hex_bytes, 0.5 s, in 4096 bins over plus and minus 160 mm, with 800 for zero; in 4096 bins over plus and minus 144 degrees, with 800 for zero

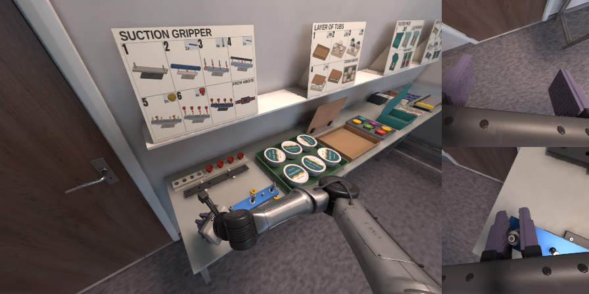R -62 521 205, -64 68 37, 49 -1 87, 13. L -471 270 -147, -21 79 58, 97 22 6, 94. Base. Head -24 42. Camera 640, 0 67 75, 100 0 0

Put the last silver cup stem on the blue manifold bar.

77C7FF868800800800FF9800800800800800800000800800800800800
